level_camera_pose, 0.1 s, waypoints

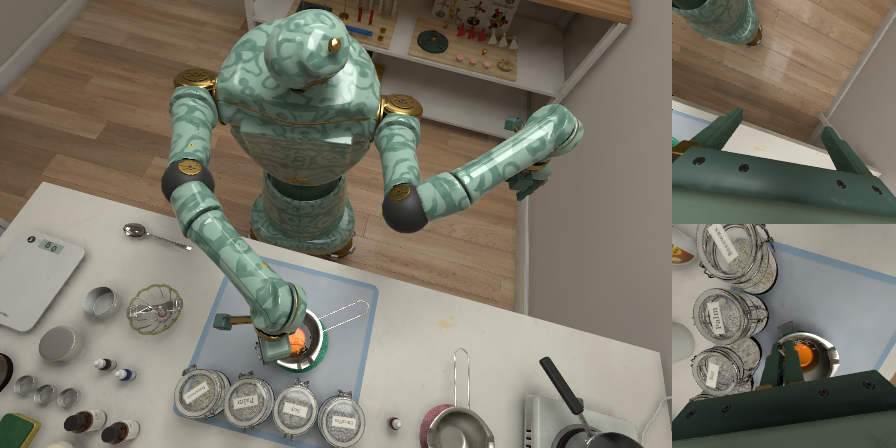R -77 773 102, -17 97 -15, -30 9 95, 5. L 427 673 430, 0 100 0, 100 0 -8, 110. Base. Camera 913, 8 89 44, 100 -9 0
R481693276483597485470509595005 L607668357500600500600500492110 B500500500

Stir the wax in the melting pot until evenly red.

R476693284484598485470509595000 B500501500
